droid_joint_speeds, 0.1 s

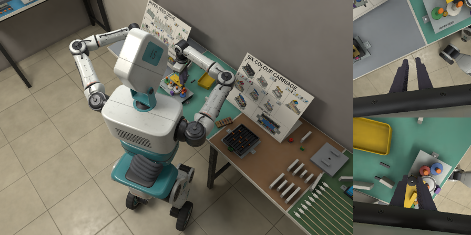R joints 95 10 -86 80 -86 95 168, 479 -2 897, 0 0 -100, -99 14 0, 23. L joints 117 49 -108 98 107 -90 2, 470 260 937, 0 0 -100, -69 -72 0, 19. Torso joints 273. Base. Camera -543 -473 2150, 50 27 -82, 40 -92 -6

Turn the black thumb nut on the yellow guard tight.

[0.00, 0.00, 0.00, 0.00, 0.00, 0.00, 0.00, 0.70, 0.00, 0.00, 0.00, 0.00, 0.00, 0.00, 0.00, 0.86, 0.000, 0.000, 0.000, 0.00]
